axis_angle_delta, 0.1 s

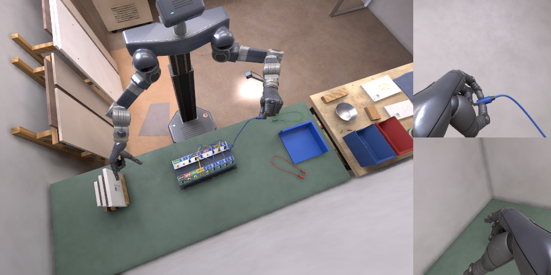R 555 -431 1278, 73 22 -64, 29 -96 0, 72, tips 15 -12 123, 15 105 124, 7 43 74, -10 41 66, -21 39 60. L 589 177 1430, 68 -46 -57, -54 22 -81, 1, tips 17 -35 106, 19 -56 108, 7 -46 62, -10 -43 56, -22 -42 51. Base. Camera 821 -166 2131, -32 13 -94, 35 94 1

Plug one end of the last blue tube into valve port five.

right position: 0.0 0.0 0.0; gripper: 7.2; thumb: 0.0 0.0 0.0; index: 0.0 0.0 0.0; middle: 0.0 0.0 -0.1; little: 0.0 0.0 0.0
left position: -0.3 -0.1 0.5; rotation: 0.50 -0.63 -0.59 3.4; gripper: 0.0; thumb: 0.2 -0.7 -0.4; index: 0.1 0.9 -0.5; middle: 0.0 0.0 0.0; ring: 0.0 -0.1 -0.1; little: 0.1 0.0 0.0
base: 0.0 0.0 0.0
